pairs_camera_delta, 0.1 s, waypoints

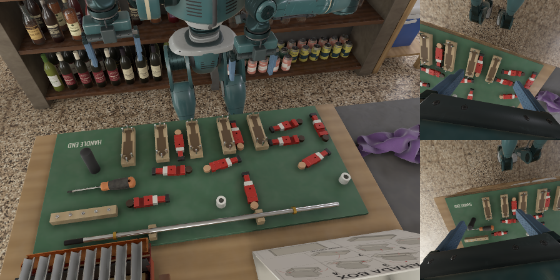R -254 -224 834, 0 62 79, 97 -18 14, 110. L 124 -201 912, 0 62 79, 97 -18 14, 110. Base. Camera 1655, 0 -62 -79

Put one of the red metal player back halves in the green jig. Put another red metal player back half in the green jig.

R: position x=+0 y=+0 z=+0 | L: position x=+0 y=+0 z=+0 | base forward=+30 left=-46 turn_left=+0.7
